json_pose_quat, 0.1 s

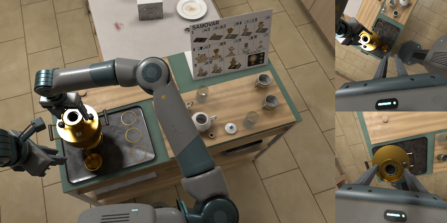R 586 137 277, 0 0 -100, -33 -95 0, 96. L 355 150 497, 14 -20 -97, -82 -58 0, 26. Base. Camera 52 -95 1294, 40 -12 -91, -29 -96 0
{"right": {"position": [0.586, 0.137, 0.277], "rotation": [0.000, 0.986, -0.165, -0.002], "gripper": 0.096}, "left": {"position": [0.355, 0.150, 0.497], "rotation": [0.057, 0.881, -0.456, 0.109], "gripper": 0.026}, "base": [0.000, 0.000, 0.000]}

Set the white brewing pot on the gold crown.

{"right": {"position": [0.586, 0.137, 0.284], "rotation": [0.001, 0.986, -0.165, -0.001]}, "left": {"position": [0.354, 0.150, 0.497]}}
